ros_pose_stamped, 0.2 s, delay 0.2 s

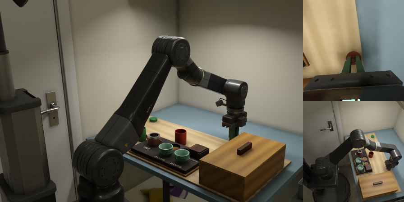R 695 -2 34, 0 0 -100, 100 7 0, 13. Base. Camera -339 -805 641, 57 76 -32, 79 -61 -3
pose: {position: {x: 0.6946, y: -0.0015, z: 0.0342}, orientation: {x: -0.683, y: -0.731, z: 0.001, w: 0.002}}
gripper: {position: 0.0135}
base: {forward: 0.0000, left: 0.0000, turn_left: 0.000}

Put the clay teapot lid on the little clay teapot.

pose: {position: {x: 0.6733, y: 0.0134, z: 0.0880}, orientation: {x: -0.683, y: -0.731, z: 0.000, w: 0.001}}
gripper: {position: 0.0000}
base: {forward: 0.0001, left: 0.0001, turn_left: 0.000}
